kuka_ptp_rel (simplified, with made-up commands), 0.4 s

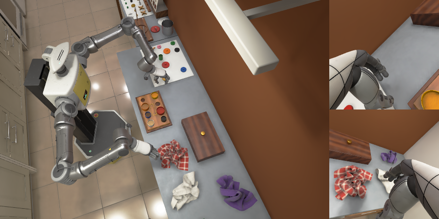R joints 46 93 -25 101 -102 78 -141, 577 -458 1116, 0 0 -100, 97 -26 0, 104, tips 9 -10 133, 25 112 135, 7 113 135, -11 113 131. L joints 81 54 -73 103 -123 75 -105, 648 126 960, 0 -1 -100, -100 -8 0, 44, tips 14 -21 134, 26 -80 135, 7 -81 135, -11 -44 71. Torso joints 692. Base. Camera 723 -833 2366, -3 46 -89, 100 1 -3

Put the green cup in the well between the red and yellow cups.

R: PTP_REL {A1 -0.05, A2 -0.01, A3 -0.01, A4 -0.08, A5 0.02, A6 -0.06, A7 -0.07}
L: PTP_REL {A1 -3.69, A2 11.86, A3 0.41, A4 2.61, A5 2.12, A6 -5.46, A7 -5.31}
L: GRIP(44.2)
